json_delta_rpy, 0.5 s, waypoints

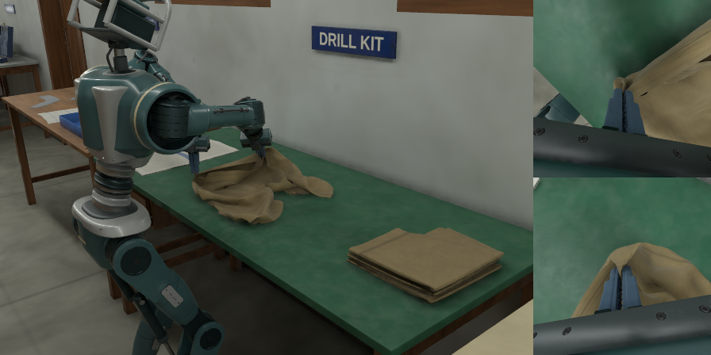R 606 161 883, 47 34 -81, 68 -72 10, 4. L 315 163 889, 0 1 -100, 70 -72 -1, 3. Base. Camera -541 -1436 1519, 55 76 -35, 80 -60 -4

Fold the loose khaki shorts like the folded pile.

{"right": {"position": {"x": 5.3, "y": -2.1, "z": 1.2}, "rotation": {"roll": 0.1, "pitch": -0.7, "yaw": -0.8}, "grip": 0.00}, "left": {"position": {"x": -5.5, "y": 0.7, "z": -1.6}, "rotation": {"roll": 0.1, "pitch": 1.3, "yaw": -0.5}, "grip": 0.01}, "base": {"forward": 0.0, "left": 21.6, "turn_left": 0.0}}
